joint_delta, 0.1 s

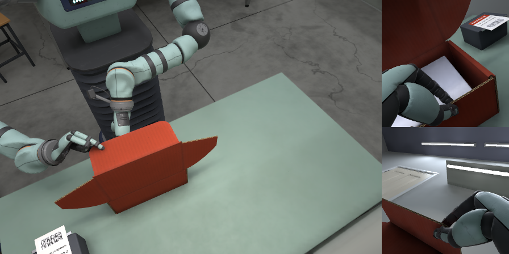R joints 32 55 -52 89 26 54 -2, 525 -170 257, 68 71 -19, 2 23 97, 0, tips 14 40 103, 13 49 106, 5 38 53. L joints 53 13 -69 92 39 -80 113, 427 -129 106, -4 -38 -93, -100 9 0, 0, tips 13 -35 104, 14 -44 105, 5 -38 52. Torso joints 328. Base. Camera 916 -137 800, -51 28 -82, 50 87 -2

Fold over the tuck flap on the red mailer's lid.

R544440470339298707428500t502522487i505474487m500500500 L500501500501501500499501t503476488i505522488m500501501 B500500500
